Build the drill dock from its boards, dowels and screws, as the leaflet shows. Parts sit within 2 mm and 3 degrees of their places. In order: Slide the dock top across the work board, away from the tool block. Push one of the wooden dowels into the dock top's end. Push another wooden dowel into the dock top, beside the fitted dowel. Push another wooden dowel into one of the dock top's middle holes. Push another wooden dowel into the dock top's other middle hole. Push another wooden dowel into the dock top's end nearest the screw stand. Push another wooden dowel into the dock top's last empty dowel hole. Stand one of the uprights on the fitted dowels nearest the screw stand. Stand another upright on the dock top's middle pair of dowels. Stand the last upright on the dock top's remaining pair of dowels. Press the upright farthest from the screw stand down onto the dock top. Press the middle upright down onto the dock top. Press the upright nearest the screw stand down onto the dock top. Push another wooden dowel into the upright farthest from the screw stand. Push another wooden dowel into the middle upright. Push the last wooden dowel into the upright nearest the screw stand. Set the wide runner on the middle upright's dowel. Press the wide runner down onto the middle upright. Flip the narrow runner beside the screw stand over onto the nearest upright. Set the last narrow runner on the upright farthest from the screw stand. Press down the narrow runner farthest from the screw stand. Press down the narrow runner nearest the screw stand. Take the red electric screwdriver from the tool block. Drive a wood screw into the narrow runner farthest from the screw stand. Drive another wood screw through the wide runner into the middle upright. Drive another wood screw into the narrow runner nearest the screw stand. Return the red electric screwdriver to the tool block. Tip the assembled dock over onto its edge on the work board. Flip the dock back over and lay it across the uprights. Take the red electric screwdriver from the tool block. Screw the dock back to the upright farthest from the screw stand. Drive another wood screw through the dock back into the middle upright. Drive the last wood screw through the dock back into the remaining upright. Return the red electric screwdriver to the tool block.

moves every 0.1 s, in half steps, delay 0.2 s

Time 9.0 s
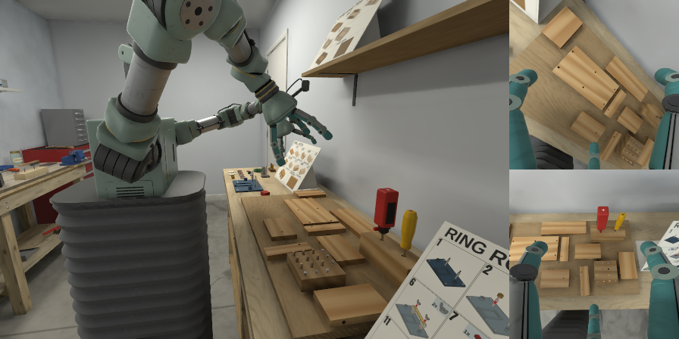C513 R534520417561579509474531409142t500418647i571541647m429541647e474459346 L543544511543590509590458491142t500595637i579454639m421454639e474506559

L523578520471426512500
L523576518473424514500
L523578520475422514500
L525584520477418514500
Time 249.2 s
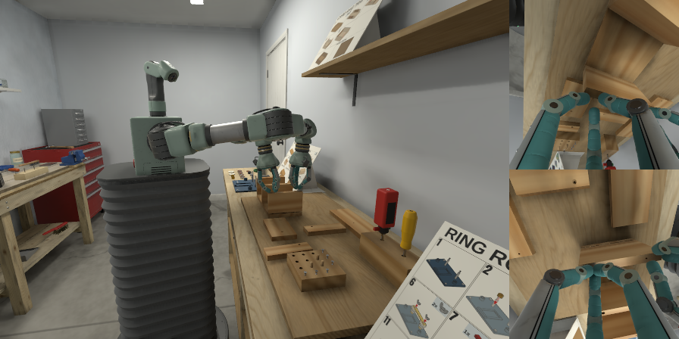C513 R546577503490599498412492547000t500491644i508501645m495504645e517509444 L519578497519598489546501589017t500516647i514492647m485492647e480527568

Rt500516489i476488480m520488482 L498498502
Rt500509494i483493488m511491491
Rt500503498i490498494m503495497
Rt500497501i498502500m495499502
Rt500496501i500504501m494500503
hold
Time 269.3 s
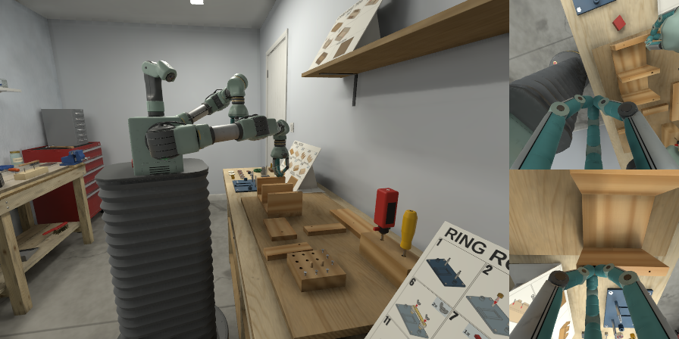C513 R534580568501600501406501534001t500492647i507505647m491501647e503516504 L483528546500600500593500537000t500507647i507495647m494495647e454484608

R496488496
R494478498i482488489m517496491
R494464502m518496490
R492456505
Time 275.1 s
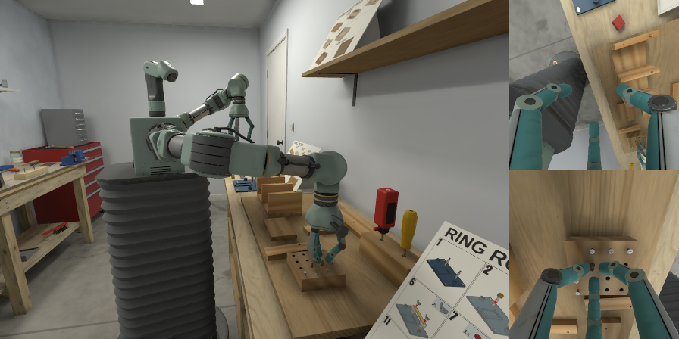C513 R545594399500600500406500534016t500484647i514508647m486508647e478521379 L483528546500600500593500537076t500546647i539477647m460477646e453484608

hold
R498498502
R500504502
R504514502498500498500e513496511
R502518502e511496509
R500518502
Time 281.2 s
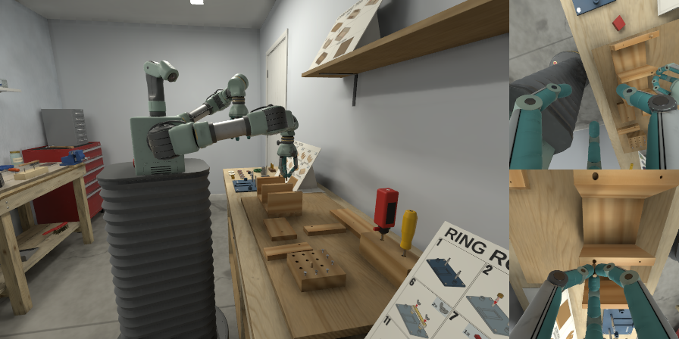C513 R539572536500600500406500534005t500491647i509505647m490506647e516507469 L483528546500600500593500537076t500546647i539477647m460477646e453484608

R496518500
R496526500
R498524498
R498518498
R498510498
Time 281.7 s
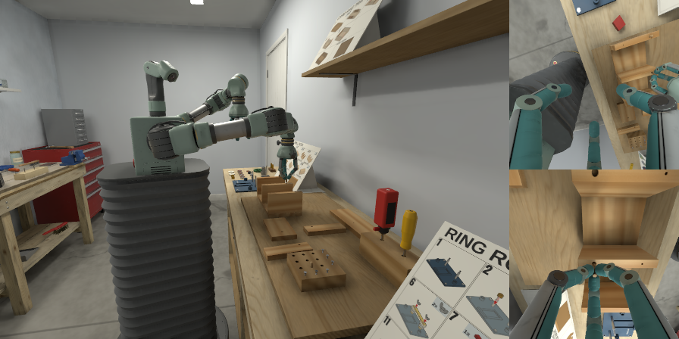C513 R539575536500600500406500534005t500491647i509505647m490506647e516508469 L483528546500600500593500537076t500546647i539477647m460477646e453484608

R500504500
R504502502
R504502502
hold
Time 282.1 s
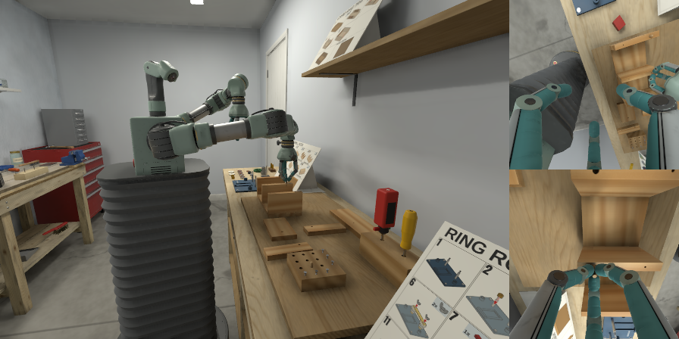C513 R539577536500600500406500534004t500491647i509505647m490506647e516510469 L483528546500600500593500537076t500546647i539477647m460477646e453483608

hold
hold
R494498500
R490496497
R490482497t500501500i495498497m503499498
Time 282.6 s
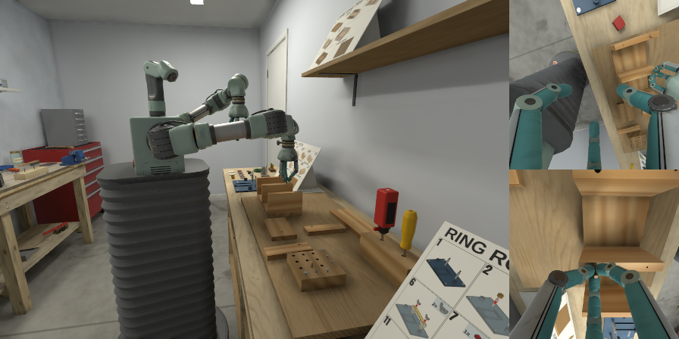C513 R540577536499600500406500534005t500492646i510506648m491506647e516510470 L483528546500600500593500537076t500546647i539477647m460477646e453484608

R492472497
hold
R496486500i496498498
Rm501499500
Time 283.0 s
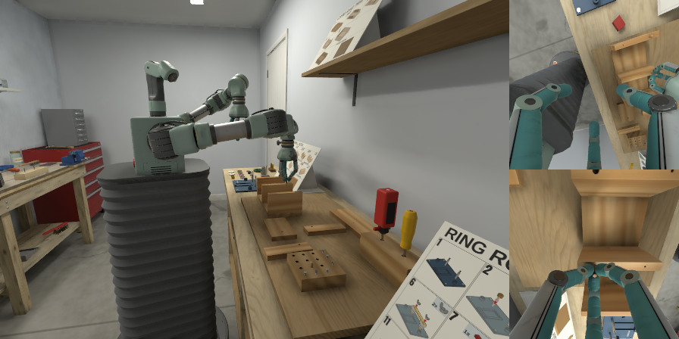C513 R539576536500600500406500534005t500490647i509505647m490505646e516509469 L484528546500600500593500537076t500546647i539477647m460477646e453484608

Rt500502499i499499500
Ri499499500m501499500
hold
Rt500502499i498499499
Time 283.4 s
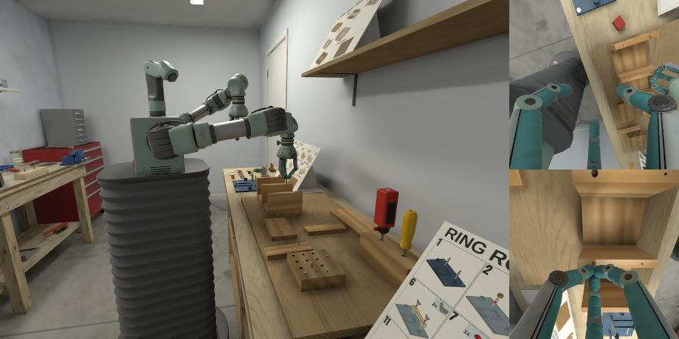C513 R539574536500600500406500534001t500492647i507504645m492505646e516508469 L483528546500600500593500537076t500546647i539477647m460477646e453483608

hold
hold
hold
hold
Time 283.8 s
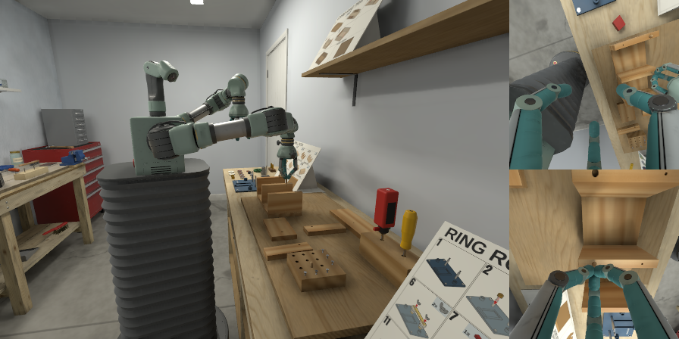C513 R539574536500600500406500534000t500492647i506504645m493505646e516508469 L483528546500600500593500537076t500546647i539477647m460477646e453484608

hold
hold
hold
hold
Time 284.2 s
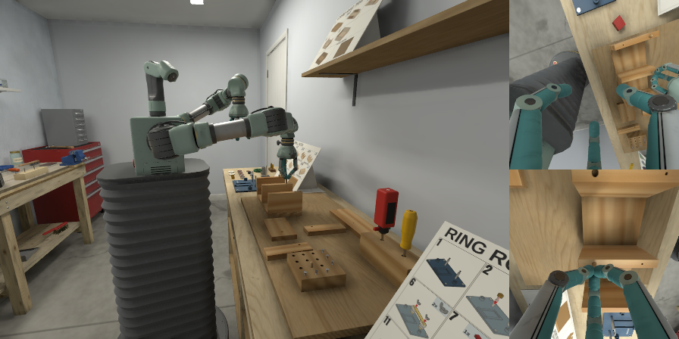C513 R539574536500600500406500534000t500492647i506504645m493505646e516508469 L483528546500600500593500537076t500546647i539477647m460477646e453484608

hold
hold
hold
hold
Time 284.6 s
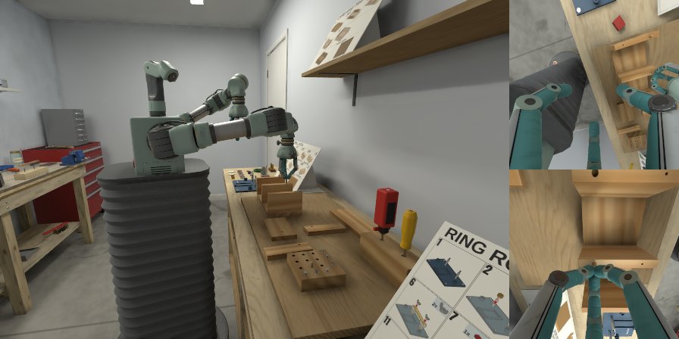C513 R539574536500600500406500534000t500492647i506504645m493505646e516508469 L483528546500600500593500537076t500546647i539477647m460477646e453484608

hold
hold
hold
R500504498t500505498i494497497m506497497
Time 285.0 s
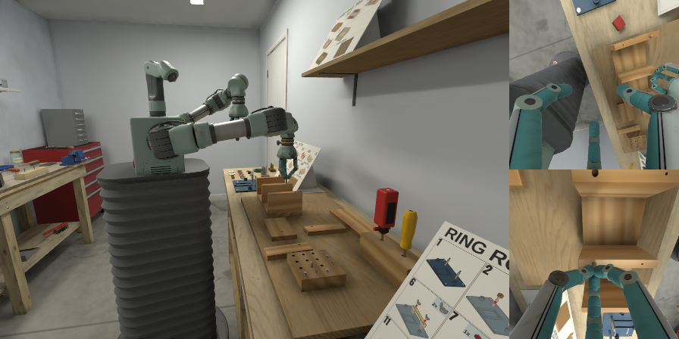C513 R539574536500600500406500534000t500492647i506504645m493505646e516508469 L483528546500600500593500537076t500546647i539477647m460477646e453484608

R500512498
R500522498
R500532498m504498498
R500540498
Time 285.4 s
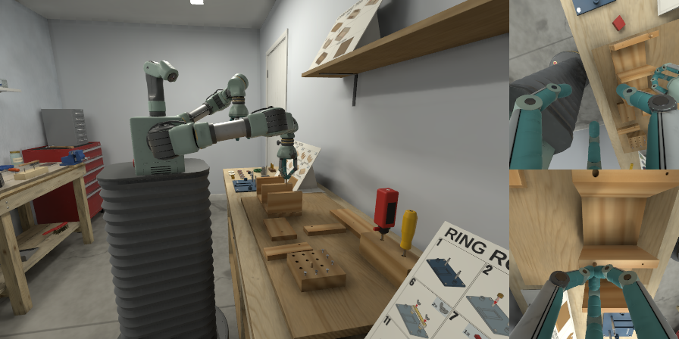C513 R539575536500600500406500534000t500494646i505503645m494504645e516508469 L483528546500600500593500537076t500546647i539477647m460477646e453484608

R500548498
R500554498t500504498i495498498
R500558498
R498546498
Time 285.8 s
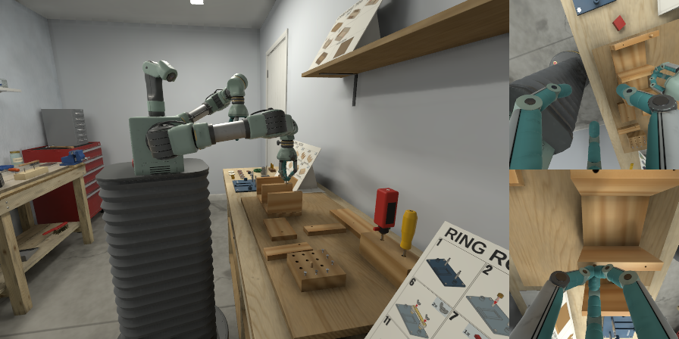C513 R539577536500600501406500534000t500494646i506503645m494504644e516510469 L483528546500600500593500537076t500546647i539477647m460477646e453484608

Ri490496496m509495496
R496538498t500506497i489496495m510494495
Rt500507496i488495494m511494494
Rt500508496i487495494m512493494
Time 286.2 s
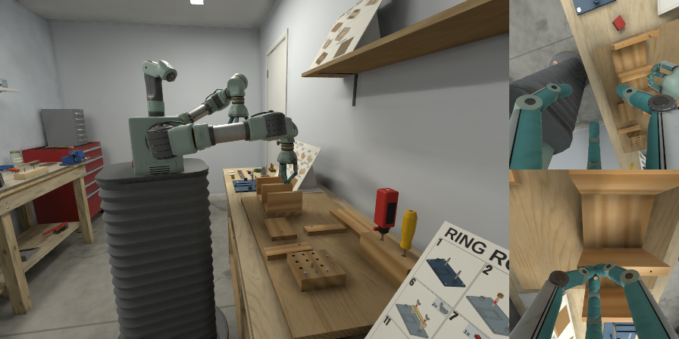C513 R539580536501600501406500535002t500494646i509503646m491505646e516512469 L483528546500600500593500537076t500546647i539477647m460477646e453484608

Rt500509496i486494493m513493493
Rt500510495i485494492m514492492
R498530498
R496520498t500511494i483492491m516491491
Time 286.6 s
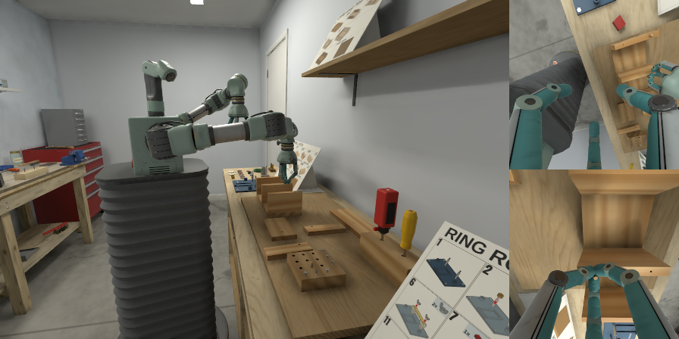C513 R539580536501600501406500535002t500494645i509503645m491505646e516512470 L483528546500600500593500537076t500546647i539477647m460477646e453484608

R496510498500500500500t500512494i483492490m517490490
R496500498t500513493i482491489m518490489
R496490498i481491488m519489488
R496478500t500514492i480491487m520489487
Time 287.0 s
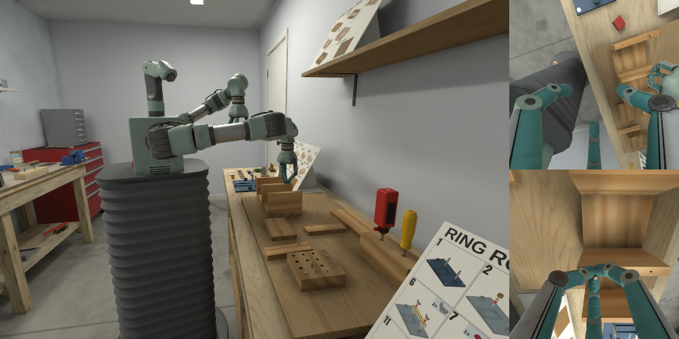C513 R539580536500600501406500534001t500494645i509503645m491505645e516512469 L483528546500600500593500537076t500546647i539477647m460477646e453484608

R492462501t500514492i480497489m520487486
R490448505t500514492i480493487m517490488
R492458505t500515491i479492486m518489487
R494474504t500500502i497502502m499499503
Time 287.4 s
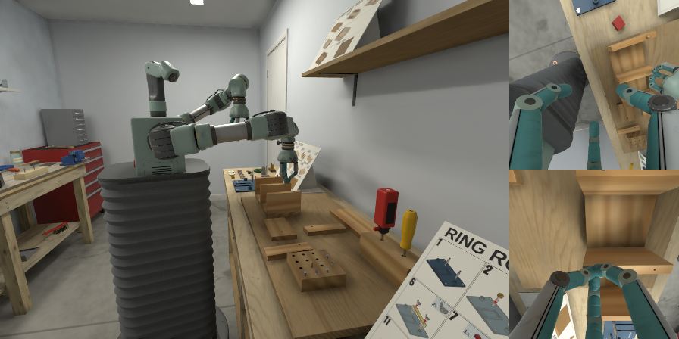C513 R540578536500600501406500535000t500496645i507500644m495503644e516510469 L484528546500600500593500537076t500546647i539477647m460477646e453484608

Rm500498502
Ri495501500m502498501
Rt500518489i476490484m521488485
Rt500525483i469485474m529483475
